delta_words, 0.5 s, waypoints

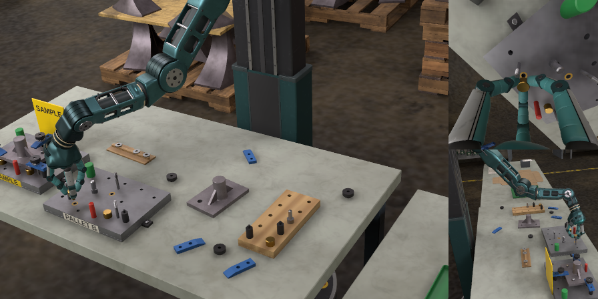R -498 1009 1496, 0 100 0, 99 0 -15, 18, tips 0 -16 152, 15 8 152, -16 9 152. Base. Camera 1080, -4 52 85, 100 8 0

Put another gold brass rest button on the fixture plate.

R down 3 tipaway 0 close 14t500508496i492496496m513493493
